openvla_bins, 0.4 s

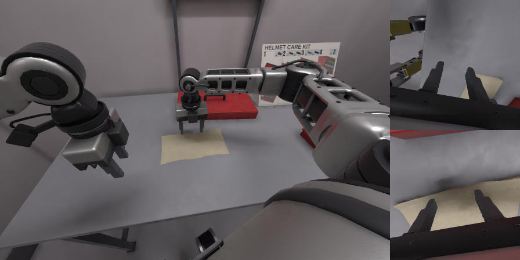R -14 0 540, 0 71 71, 99 -11 12, 70. L -178 79 309, 0 71 71, -17 -70 70, 41. Base. Head -28 45. Camera 416, 0 -71 -70

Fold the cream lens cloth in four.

127 139 138 127 129 128 139 128 128 128 128 128 128 95 128 128 128 128 128
